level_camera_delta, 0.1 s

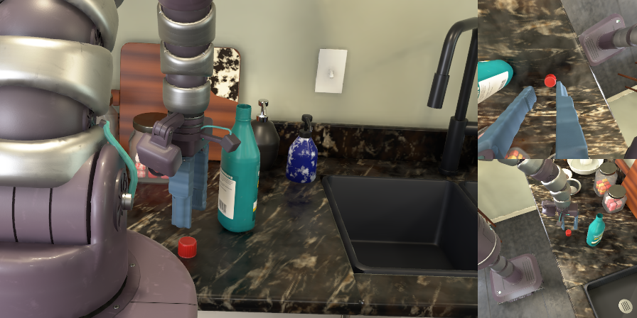R -68 568 1004, 0 100 -1, -33 -1 -94, 52. Camera 654, 3 40 92, 100 -6 0

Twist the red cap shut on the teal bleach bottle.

R499523499
